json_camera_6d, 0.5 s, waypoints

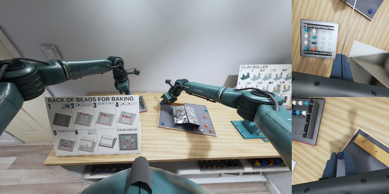R 117 41 728, -37 51 78, 77 -30 56, 17. L -96 -1 613, 20 72 66, 13 65 -75, 0. Base. Camera 572, 0 -76 -65
{"right": {"position": [0.117, 0.041, 0.728], "rotation": [-0.522, -0.805, 0.284, 0.770, -0.301, 0.562], "gripper": 0.017}, "left": {"position": [-0.096, -0.001, 0.613], "rotation": [0.971, -0.237, -0.040, 0.129, 0.652, -0.747], "gripper": 0.000}, "base": [0.000, 0.000, 0.000]}

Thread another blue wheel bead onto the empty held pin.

{"right": {"position": [0.100, 0.026, 0.692], "rotation": [-0.273, -0.876, 0.397, 0.768, 0.050, 0.639], "gripper": 0.014}, "left": {"position": [-0.096, -0.001, 0.613], "rotation": [0.971, -0.236, -0.042, 0.126, 0.652, -0.747], "gripper": 0.000}, "base": [0.000, 0.000, 0.000]}
